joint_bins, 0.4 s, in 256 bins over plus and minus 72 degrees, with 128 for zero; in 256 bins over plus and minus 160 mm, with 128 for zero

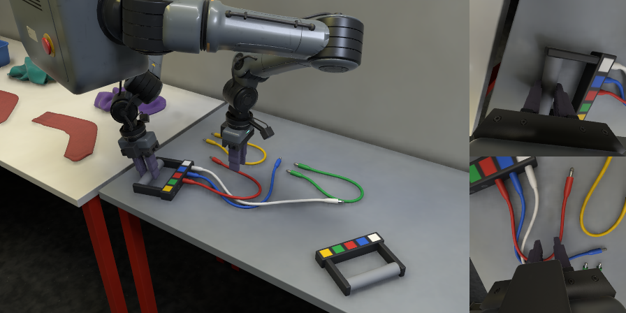R joints 80 40 -118 125 -61 -23 56, 286 -163 865, -3 7 -100, 92 40 0, 25. L joints 60 3 -127 125 -68 -56 61, 113 19 819, 10 -17 -98, 51 -84 20, 27. Torso joints 488. Base. Camera -375 -987 1589, 52 65 -55, 77 -64 -4

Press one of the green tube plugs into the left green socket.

135 135 128 109 130 142 114 68 128 128 128 128 128 128 128 0 127 128 128 128
